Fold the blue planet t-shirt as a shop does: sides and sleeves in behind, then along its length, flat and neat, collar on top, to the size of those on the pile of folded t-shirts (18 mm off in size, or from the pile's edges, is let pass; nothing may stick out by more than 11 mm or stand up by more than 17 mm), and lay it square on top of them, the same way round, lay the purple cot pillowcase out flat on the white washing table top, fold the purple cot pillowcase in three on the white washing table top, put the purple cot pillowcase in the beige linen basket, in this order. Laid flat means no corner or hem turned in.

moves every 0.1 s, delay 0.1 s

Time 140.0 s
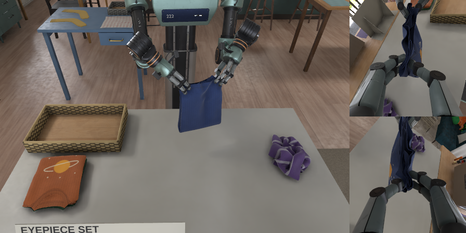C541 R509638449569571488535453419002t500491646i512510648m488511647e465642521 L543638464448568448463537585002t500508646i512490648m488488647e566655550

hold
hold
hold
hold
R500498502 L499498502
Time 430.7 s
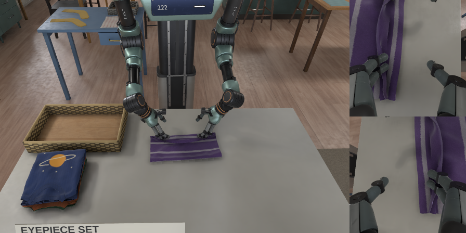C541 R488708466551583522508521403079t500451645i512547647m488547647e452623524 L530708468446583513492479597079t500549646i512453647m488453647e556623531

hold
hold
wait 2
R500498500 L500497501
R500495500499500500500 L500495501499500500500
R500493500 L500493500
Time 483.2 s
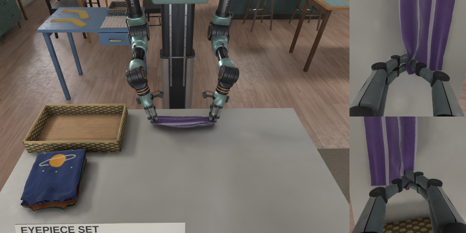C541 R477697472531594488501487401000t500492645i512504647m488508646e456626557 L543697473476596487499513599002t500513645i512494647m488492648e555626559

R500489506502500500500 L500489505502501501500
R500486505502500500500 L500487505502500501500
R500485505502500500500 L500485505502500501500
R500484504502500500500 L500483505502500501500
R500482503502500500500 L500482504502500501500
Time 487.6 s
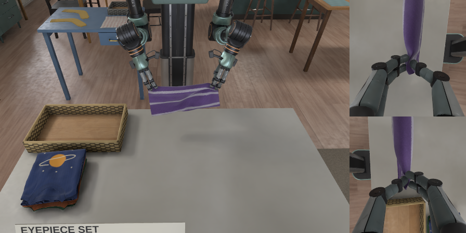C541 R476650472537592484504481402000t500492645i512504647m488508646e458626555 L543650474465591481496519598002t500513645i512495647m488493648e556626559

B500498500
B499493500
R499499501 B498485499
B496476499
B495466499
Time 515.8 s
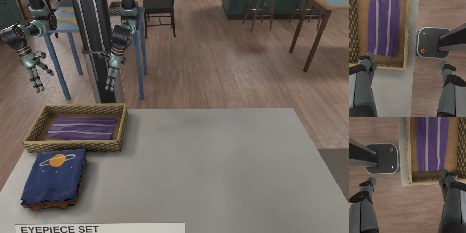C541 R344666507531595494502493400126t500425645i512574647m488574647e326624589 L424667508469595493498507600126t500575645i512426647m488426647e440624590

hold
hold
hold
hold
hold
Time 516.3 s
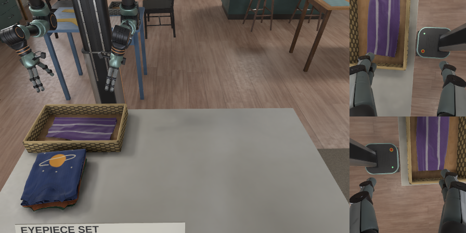C541 R344666507531595494502493400126t500425645i512574647m488574647e326624589 L424667508469595493498507600126t500575645i512426647m488426647e440624590

done
